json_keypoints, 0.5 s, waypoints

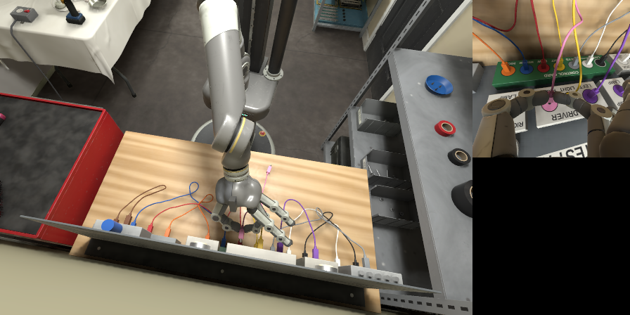R 639 219 1019, 50 28 -82, -17 96 22, 6, tips 0 -16 157, 30 125 155, 0 13 160, -30 119 162. Base. Camera 760 216 1666, -45 -11 -89, -30 95 3
{"arm": {"points": [579.0, 185.6, 1117.2, 641.7, 206.8, 1016.3, 637.2, 231.9, 1022.1], "thumb": [0.0, -16.2, 156.9], "index": [30.3, 125.4, 155.3], "middle": [0.0, 13.2, 159.6], "ring": [-30.3, 118.7, 162.3]}, "base": [0.0, 0.0, 0.000]}

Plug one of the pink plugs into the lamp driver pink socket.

{"arm": {"points": [592.9, 187.8, 1117.1, 655.2, 212.0, 1016.9, 651.7, 231.2, 1021.4], "thumb": [0.0, 4.1, 143.4], "index": [30.3, 125.9, 154.8], "middle": [0.0, -20.2, 134.5], "ring": [-30.3, 118.9, 162.2]}, "base": [-0.2, 0.0, 0.000]}
